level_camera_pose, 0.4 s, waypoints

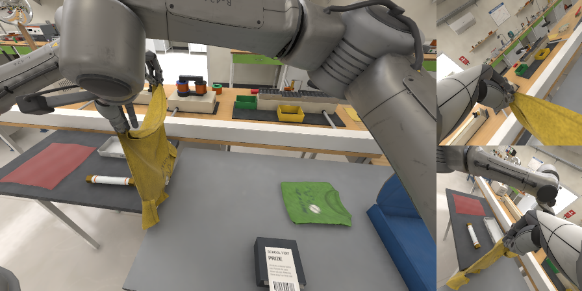R -216 223 322, -12 98 18, -54 -21 82, 0, tips 19 53 132, 26 61 136, 8 57 135, -11 52 131. L -219 224 597, 14 97 21, -53 26 -81, 0, tips 19 -54 131, 27 -63 137, 6 -59 135, -11 -53 131. Base. Head 9 40. Camera 636, 0 65 76, 100 0 0
R446556330488598518446479582000t500500500i500500500m500500500r500500500 L445556399514597521447526419000t500500500i500500500m500500500r500500500 B500500500 E500500

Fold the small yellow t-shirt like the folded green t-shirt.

R453568331490598516448481583000t504532480i495474487m498489494 L452569399514597521447525419000t503471482i493527487m500512494 E499500
